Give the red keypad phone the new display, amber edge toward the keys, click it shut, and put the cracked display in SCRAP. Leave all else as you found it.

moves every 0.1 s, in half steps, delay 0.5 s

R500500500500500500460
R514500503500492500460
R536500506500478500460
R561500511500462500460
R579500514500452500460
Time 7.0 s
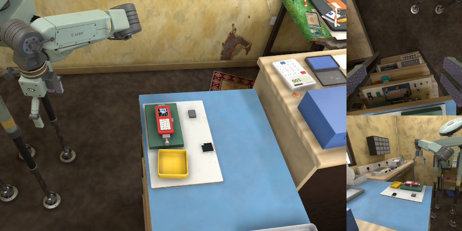C551 R423677393500600500509500600120e472648462

R589500517500446500461
R593500517500442500500
R591500517500444498500
R593500517500442498500
R589500517500444498500
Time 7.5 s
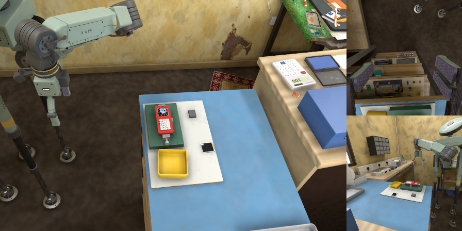C551 R433677395500600500489500599096e472648468

R593500517500444498500
R591500517500444498500
R591500515500442498500
R589500515500444500500
R591500515500444498500
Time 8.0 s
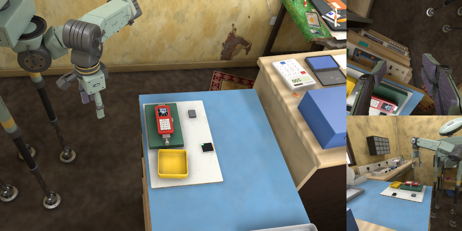C551 R458677399499600500439500579062e471648482

R591506517500444498500
R591514515500444498500
R587526515500446498500
R575540512500452498500
R554550509500466498500
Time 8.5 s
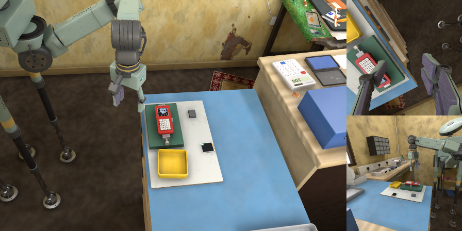C551 R483677403499600500407499537062e468646487

R530552504498484498500
R512540499498494498500
hold
hold
R498500500
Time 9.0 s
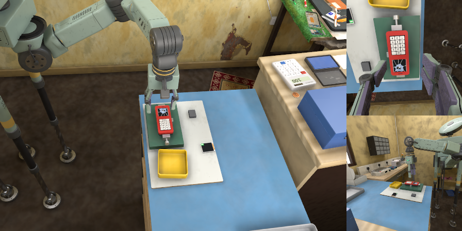C551 R505684407499600500401499489062e469647486

hold
R498512500
R494530500500504500500
R494538502
R498530502
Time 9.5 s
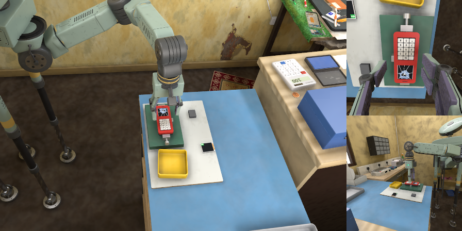C551 R508691407500600500401500484062e470650487

R500516500
R500508500
hold
R500500500500500500475
hold
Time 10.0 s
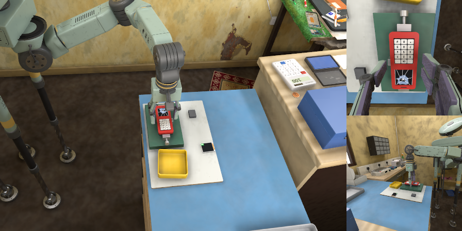C551 R507697407500600500401500486062e471652488

hold
hold
hold
hold
hold
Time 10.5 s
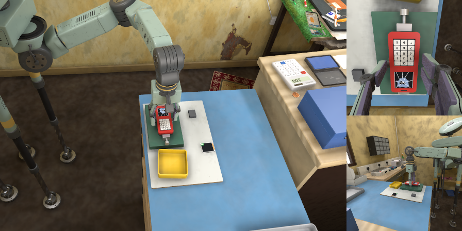C551 R507698407500600500401500486058e471654489

hold
hold
hold
R500494500
R500486500
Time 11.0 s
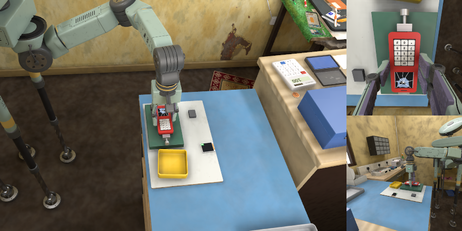C551 R507698407500600500401500486048e471653489

R502474500
R512472503
R538478508
R563490513
R585498517
R599500519
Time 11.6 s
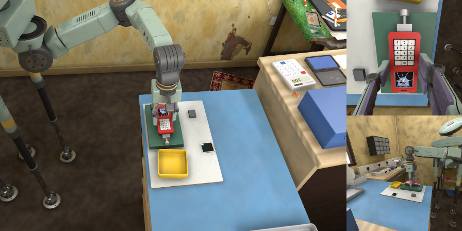C551 R507697407500600500401500486048e471653488

R603506520
R603510520
R605518520
R601526520
R585538517
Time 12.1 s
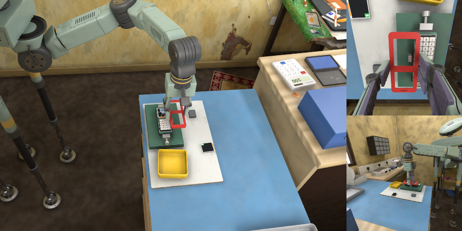C551 R520692409499600500401499486048e472653483

R571546512
R548550509
R526550503
R512538503
R504524500
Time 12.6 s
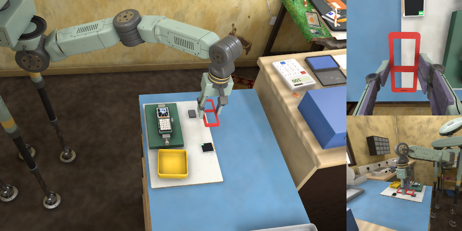C551 R547696414499600499401498486048e476658464

R502512500
R500504500500500500514
R500500500
hold
hold
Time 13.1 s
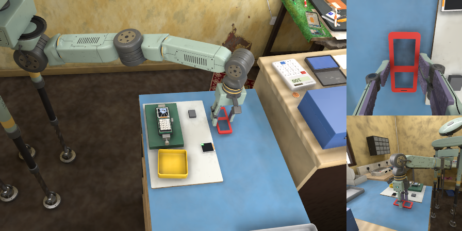C551 R558708416500600500401500486048e478666452

hold
hold
hold
hold
hold
hold
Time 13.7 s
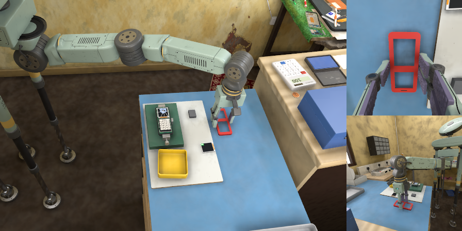C551 R558710416500600500401500486048e478667453

R498482500
R494460500
R476442497
R454438497500500500482
R434446498
R416458495
